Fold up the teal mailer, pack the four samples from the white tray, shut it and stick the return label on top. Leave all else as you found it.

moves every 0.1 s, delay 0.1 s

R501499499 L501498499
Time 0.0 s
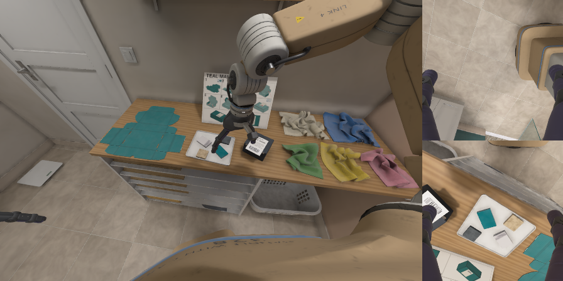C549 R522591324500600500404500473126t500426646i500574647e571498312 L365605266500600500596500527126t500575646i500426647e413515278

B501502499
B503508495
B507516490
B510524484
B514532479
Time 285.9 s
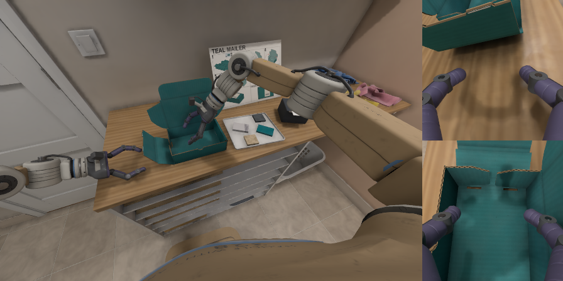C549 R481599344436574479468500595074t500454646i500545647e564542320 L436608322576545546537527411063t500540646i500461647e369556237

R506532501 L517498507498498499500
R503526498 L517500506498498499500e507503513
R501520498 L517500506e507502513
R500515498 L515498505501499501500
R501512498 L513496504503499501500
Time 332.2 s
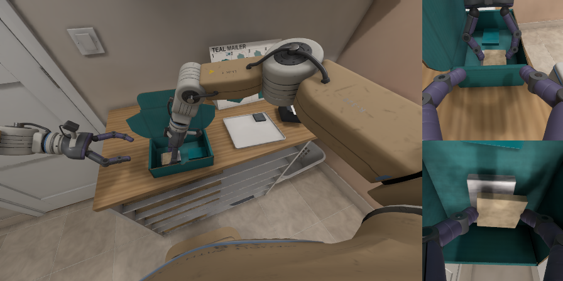C549 R463608326463593491524500403049t500476646i500541646e539526314 L434587318588542521523500403062t500540646i500461647e371543245

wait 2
Rt500507499i500488499
R502503498t500502500i500496500
Rt500499500i500501500
Rt500496500i500503500
Rt500494500i500504500
Rt500481501i500506500
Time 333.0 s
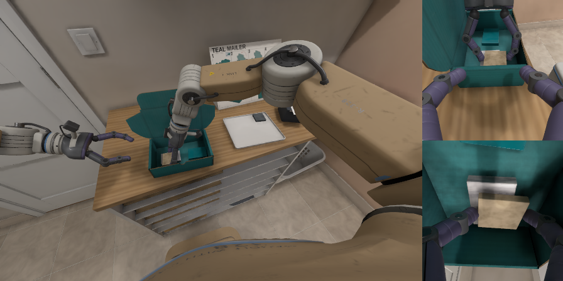C549 R463608326463593492524501403052t500476645i500544646e539526314 L434587319588542521523500403062t500540646i500461647e371544245

Rt500477501i500507500
Ri500507500
R502497498t500497500
R504489499t500503500
R506478500t500504500i500496500
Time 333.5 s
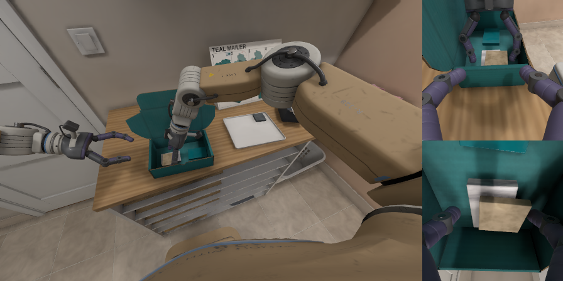C549 R463609326464593491524500403078t500455646i500549647e540526314 L434587318588542521523500403062t500540646i500461647e371543245

R510465500
R516457500e515469500
R531457499500504500500i500495500e531470504
R547462499499509500500i500495500
R559472502499516500500t500509499i500487499
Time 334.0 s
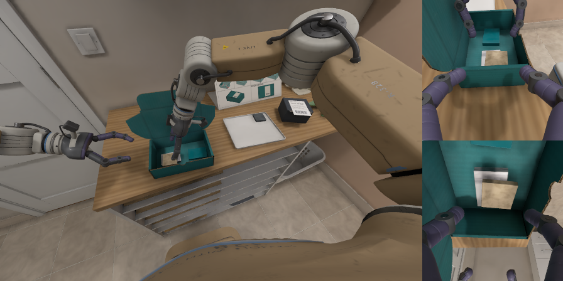C549 R476589326463593494518501402069t500458646i500543647e555513316 L434587318588542521523500403062t500540646i500461647e371544245

R564482506499522500500t500522496i500470494
R564491509499525499500t500498500i500501500
R565496512499526499500e557499495
R565499514499526499500t500487502
R563501516499526500500
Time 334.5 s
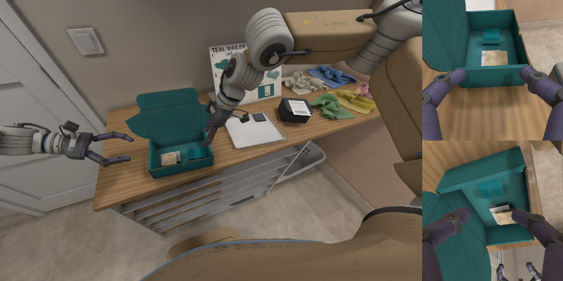C549 R505584331463592508479500402060t500461645i500537646e586511315 L434587318588542521523500403062t500540646i500461647e370544245

R559503524499526500500
R554506534500527499500
R547508543500526499500
R541509546500525499500e509505497
R539509548500526499500
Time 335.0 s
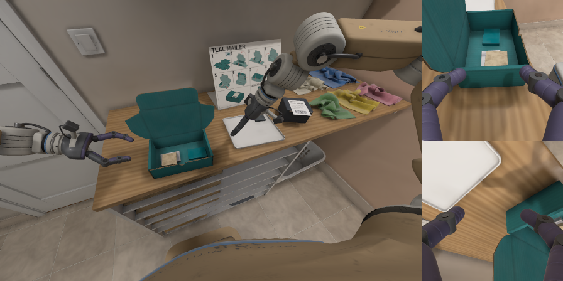C549 R534588350471593524434499425066t500459646i500541647e602516310 L434587318588542521523500403062t500540646i500461647e370544245

R539508549501526499500
R540509549501526499500
R539509550501526500500
R539509550501527500500
R537511547501525499500
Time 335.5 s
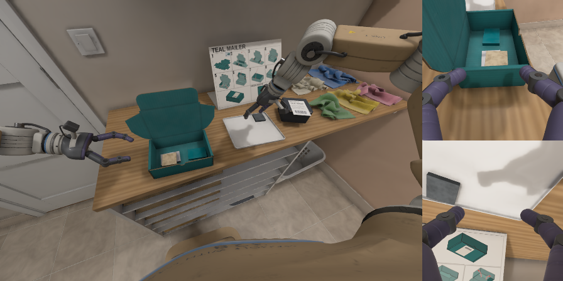C549 R553593374484593533409499458066t500459646i500541647e600520312 L434587318588542521523500403062t500540646i500461647e370544245

R528523536501520499500
R518533524501514499500
R508524511502507499500
hold
hold
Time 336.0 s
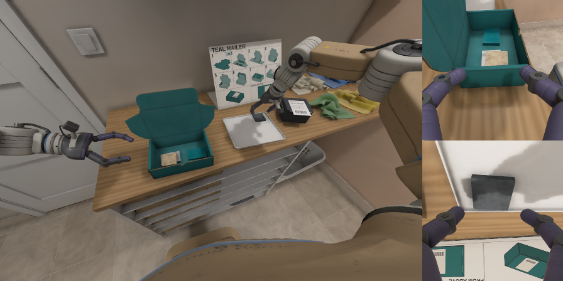C549 R565604388494593536401500484066t500459646i500541647e594526315 L434587318588542521523500403062t500540646i500461647e370543245

hold
R500499499
hold
R500499499
R499499499
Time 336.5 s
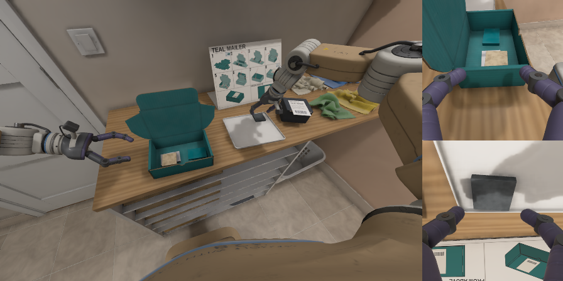C549 R564604388494593537401500483066t500459646i500541647e594526315 L434587318588542521523500403062t500540646i500461647e370544245

hold
hold
hold
R497507495500501500500
R495516492
R496518494500501500500
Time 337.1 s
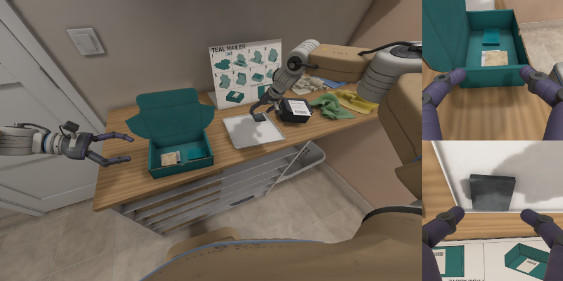C549 R563607387494593537401500484066t500459646i500541647e594528316 L434587318588542521523500403062t500540646i500461647e370544245

R499513497
R500507498
hold
hold
Rt500505500i500495500
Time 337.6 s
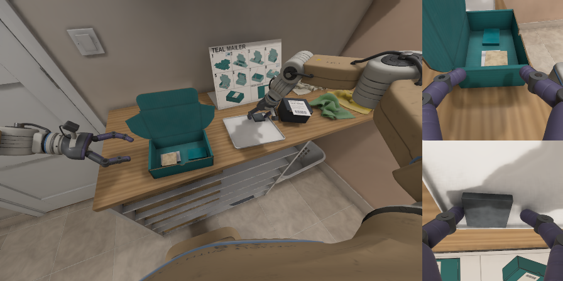C549 R563611387494593537401500485066t500459646i500540646e594530316 L434587318588542521523500403062t500540646i500461647e370544245

hold
Rt500505500
Rt500505500i500495500
Rt500505500
Rt500505500i500495501
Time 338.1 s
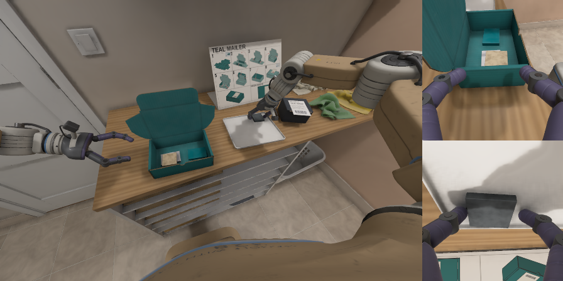C549 R563611387494593537401500485058t500463646i500538646e594530316 L434587318588542521523500403062t500540646i500461647e370544245

Rt500505500i500500501
Rt500505500
Rt500505500
Rt500505500i500501500
Rt500505500
Rt500502500i500497500
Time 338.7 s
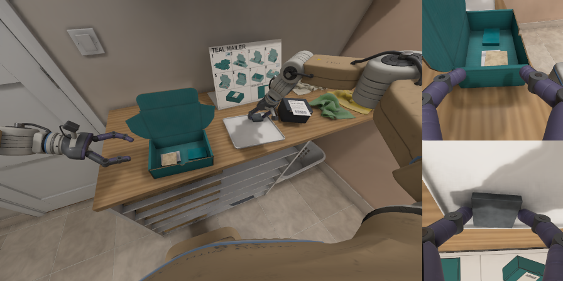C549 R563611387495593537401500485053t500469646i500538646e594530316 L434587318588542521523500403062t500540646i500461647e370544245

Rt500506498i500490499
Rt500509497i500485498
R501501498t500510497i500484497
R500498497i500484498e496496501
R499493496t500509498
R498480497500496500500
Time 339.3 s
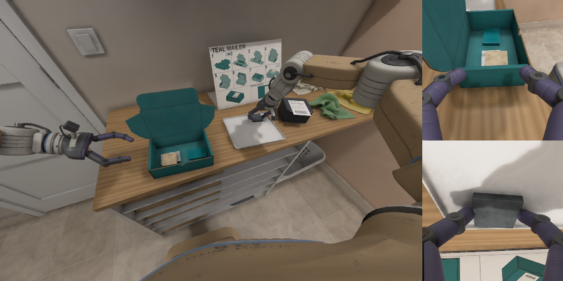C549 R562611386494593537401500485049t500471645i500536646e594528316 L434587318588542521523500403062t500540646i500461647e370544245

R499467497500490500500
R496459493500482500500
R491459486500475500500
R480468475500470500500
R471481464500469500500
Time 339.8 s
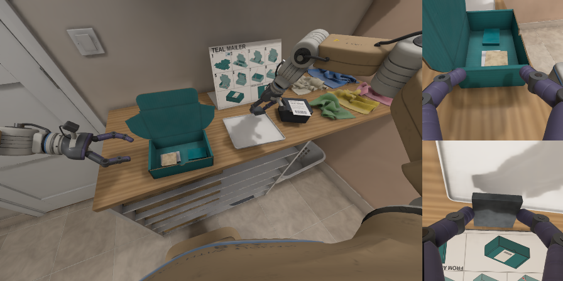C549 R559594382484593534410500457049t500471646i500536646e599519312 L434587318588542521523500403062t500540646i500461647e370544245

R464490458499469500500
R462493455499469500500
R461493455499469500500e498492499
R462493454499469500500
R461493454499469500500
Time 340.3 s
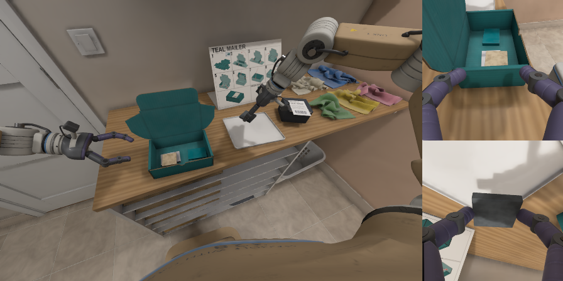C549 R539590361469593521446501416049t500471646i500536646e601516310 L434587318588542521523500403062t500540646i500461647e370544245

R461494455499469501500
R458495458499470501500
R454496460499471500500
R450497469500476500500e459494512
R446499476500480501500e452494511
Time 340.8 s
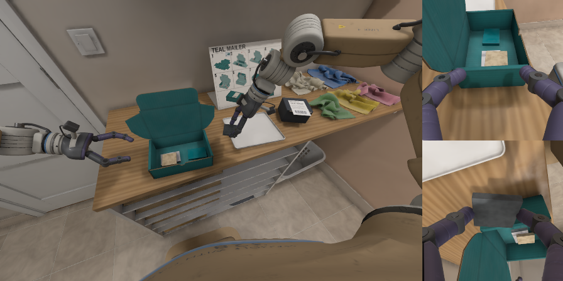C549 R517588339463593502496500400049t500471646i500536646e589513314 L434587318588542521523500403062t500540646i500461647e370544245

R442500483499483501500
R444503487500486501500
R451511490500490501500
R460519491500492501500
R478515495
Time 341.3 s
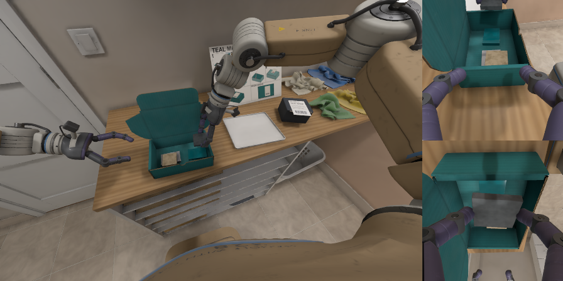C549 R488592332464593491523499403049t500471646i500536646e564515318 L434587318588542521523500403062t500540646i500461647e371544245

R494505498
R502499500
hold
hold
hold
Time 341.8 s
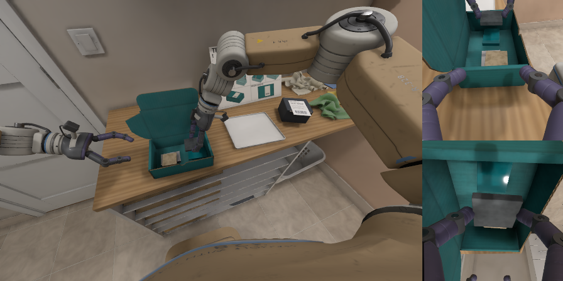C549 R486594332463593491524500403049t500471646i500536646e562516318 L434587318588542521523500403062t500540646i500461647e370544245

hold
R503498500
hold
R502498499
hold
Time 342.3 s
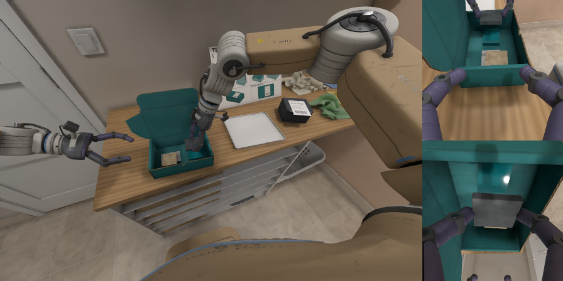C549 R486594332463593491524500403049t500471646i500536646e562516318 L434587318588542521523500403062t500540646i500461647e370544245

hold
R502513498
R502526497
R502529497
R502524498
R502519498
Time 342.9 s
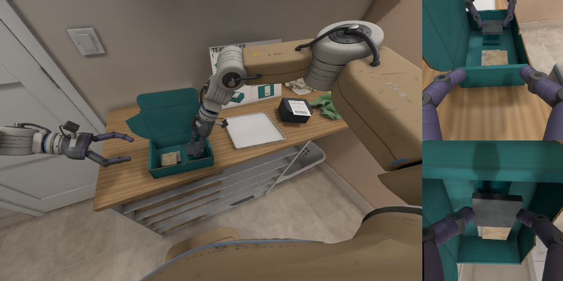C549 R486604331463593491524500403049t500471646i500536646e562523319 L434587318588542521523500403062t500540646i500461647e371544245

R502513499
R501506499
hold
hold
R501499499t500507499i500488498 L504476501500500502500t500494500i500506500
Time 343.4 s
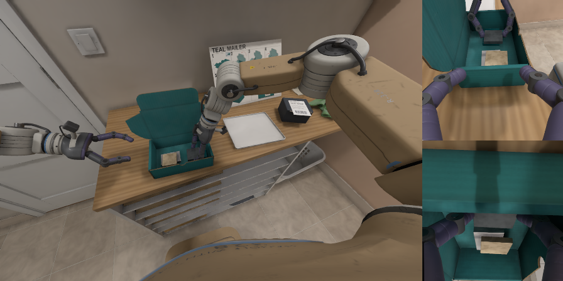C549 R486609331463593491524500403049t500471646i500536646e562525320 L434587318588542521523500403062t500540646i500461647e370544245

R501498499t500502500i500496500 L507454503499500503500t500488500i500512500
R503490499t500499500i500501500 L509443505499500504500t500488500i500512500
R506480501t500497500i500503500 L510444510499500503500t500495500i500505500
R512467502t500495500i500505500 L510449521499500503500t500490497i500515496
R519460503t500492500i500503500 L509457531499500503500t500495500i500505500
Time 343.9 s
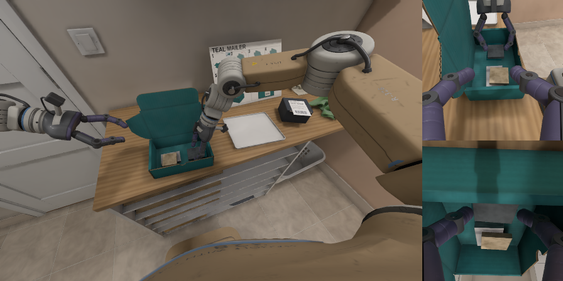C549 R487604331463593491524500403053t500468646i500537647e564521319 L437564322586546521524500403040t500528646i500472647e373531251

R528460503500500501500i500501500e527475495 L511464538499500503500t500489497i500517495
R535465502499500503500i500499500e536480494 L514472539t500502501i500499501
R541471500498500504500 L519487530500499502500t500502501i500497501
R544476499498499505500 L524502517
R545478498498499505500 L526512509
